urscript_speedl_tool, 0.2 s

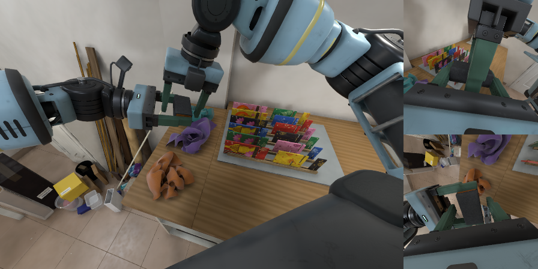R -50 226 296, -33 94 -5, 93 33 13, 70. L -41 231 298, 96 24 13, 14 -1 -99, 74. Base. Camera 507, 0 73 68, 100 0 0

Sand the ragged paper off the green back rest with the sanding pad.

speedl(in_tool([0.000, 0.000, 0.000, 0.00, 0.00, 0.00]), a=5) # right
rq_move(185) # right
speedl(in_tool([0.000, 0.000, 0.000, 0.00, 0.00, 0.00]), a=5) # left
rq_move(106) # left
set_base([0.000, 0.000, 0.00])
